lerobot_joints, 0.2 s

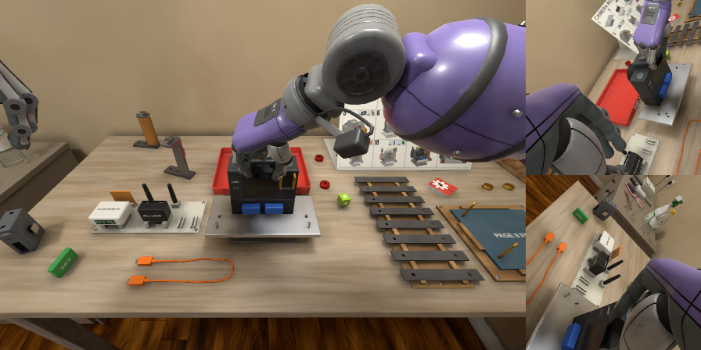R joints 117 37 -71 116 82 -69 -6, 481 2 198, 28 -5 -96, 17 99 -1, 20, tips 15 23 124, 15 70 125, 6 45 63, -10 43 56. L joints 148 84 -76 120 113 -86 4, 388 276 319, 0 0 -100, -77 64 0, 14, tips 15 -32 124, 23 -61 126, 7 -62 125, -10 -40 66. Torso joints 370. Base. Head 0 40. Camera 189 0 438, 77 0 -64, 0 -100 0
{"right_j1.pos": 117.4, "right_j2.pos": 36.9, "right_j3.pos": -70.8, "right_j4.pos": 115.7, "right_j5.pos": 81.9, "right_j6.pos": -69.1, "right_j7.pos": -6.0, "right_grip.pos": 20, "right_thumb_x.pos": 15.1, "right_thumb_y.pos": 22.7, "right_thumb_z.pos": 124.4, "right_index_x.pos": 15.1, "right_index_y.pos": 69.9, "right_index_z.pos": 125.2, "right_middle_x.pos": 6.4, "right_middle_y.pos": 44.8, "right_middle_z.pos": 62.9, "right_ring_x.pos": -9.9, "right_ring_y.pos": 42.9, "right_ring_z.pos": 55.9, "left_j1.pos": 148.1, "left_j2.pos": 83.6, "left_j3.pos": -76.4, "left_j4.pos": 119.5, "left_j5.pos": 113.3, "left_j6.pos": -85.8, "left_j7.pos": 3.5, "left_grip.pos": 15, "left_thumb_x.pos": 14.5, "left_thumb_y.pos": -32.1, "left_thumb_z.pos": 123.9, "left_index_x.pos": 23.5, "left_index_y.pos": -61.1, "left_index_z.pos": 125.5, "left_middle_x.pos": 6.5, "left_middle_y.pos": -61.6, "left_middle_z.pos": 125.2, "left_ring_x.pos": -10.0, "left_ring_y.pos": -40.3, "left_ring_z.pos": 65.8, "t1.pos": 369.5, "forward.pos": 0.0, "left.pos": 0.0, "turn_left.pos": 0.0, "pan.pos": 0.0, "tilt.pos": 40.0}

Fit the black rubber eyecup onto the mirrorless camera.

{"right_j1.pos": 116.7, "right_j2.pos": 35.8, "right_j3.pos": -69.4, "right_j4.pos": 109.4, "right_j5.pos": 90.6, "right_j6.pos": -70.7, "right_j7.pos": -13.4, "right_grip.pos": 5, "right_thumb_x.pos": 16.6, "right_thumb_y.pos": 42.4, "right_thumb_z.pos": 119.5, "right_index_x.pos": 17.9, "right_index_y.pos": 50.9, "right_index_z.pos": 120.4, "right_middle_x.pos": 6.4, "right_middle_y.pos": 44.8, "right_middle_z.pos": 62.8, "right_ring_x.pos": -9.8, "right_ring_y.pos": 42.9, "right_ring_z.pos": 55.8, "left_j1.pos": 148.1, "left_j2.pos": 83.6, "left_j3.pos": -76.4, "left_j4.pos": 119.5, "left_j5.pos": 113.3, "left_j6.pos": -85.8, "left_j7.pos": 3.6, "left_grip.pos": 15, "left_thumb_x.pos": 14.5, "left_thumb_y.pos": -32.2, "left_thumb_z.pos": 123.9, "left_index_x.pos": 22.9, "left_index_y.pos": -61.0, "left_index_z.pos": 125.6, "left_middle_x.pos": 6.6, "left_middle_y.pos": -61.7, "left_middle_z.pos": 125.2, "left_ring_x.pos": -10.0, "left_ring_y.pos": -40.3, "left_ring_z.pos": 65.8, "t1.pos": 369.5, "forward.pos": 0.1, "left.pos": 0.0, "turn_left.pos": 0.0, "pan.pos": 0.0, "tilt.pos": 40.0}
